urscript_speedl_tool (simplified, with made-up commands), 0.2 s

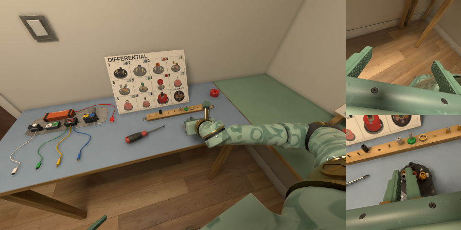R 83 447 409, -22 57 79, 96 1 27, 11. L -211 625 40, 45 52 73, 88 -9 -47, 110. Base. Camera 1323, 0 71 71, 100 0 0

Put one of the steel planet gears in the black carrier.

right: speedl(in_tool([-0.010, -0.001, 0.005, 0.00, 0.00, 0.00]), a=5)
right: rq_move(195)
left: speedl(in_tool([0.000, 0.000, 0.000, 0.00, 0.00, 0.00]), a=5)
left: rq_move(0)
set_base([0.000, 0.000, 0.00])
